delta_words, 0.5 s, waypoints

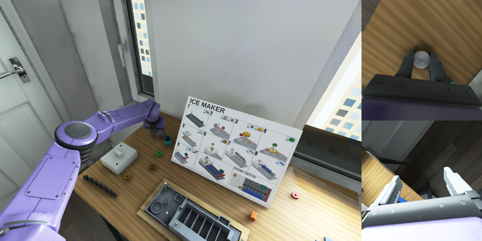R 601 408 -27, 35 93 12, 32 0 -95, 94. L -119 617 664, 4 94 34, 99 0 -12, 35. Base. Camera 641, 0 63 78, 100 0 0

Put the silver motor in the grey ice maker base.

R right 0 L up 49 near 47 cw 11 tipleft 4 close 10 B500500500
